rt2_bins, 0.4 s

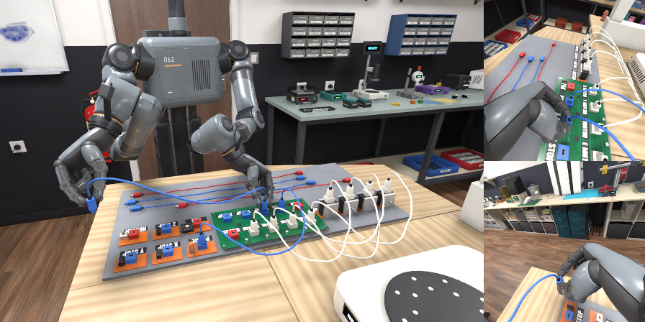R 622 -377 179, 70 7 -71, -16 -96 -24, 0, tips 14 35 122, 24 58 125, 6 45 63, -14 43 56. L 626 7 52, 66 -17 -73, 17 -91 37, 0, tips 12 -34 122, 24 -55 124, 6 -45 63, -14 -43 56. Base. Camera 1139 -344 444, -80 44 -41, 49 87 -1

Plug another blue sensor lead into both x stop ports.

0 128 128 128 128 128 128 255 127 127 129 128 128 128 128 128 128 128 128 128 128 128 128 128 128 128 254 129 128 128 128 128 128 128 128 128 128 128 128 128 128 128
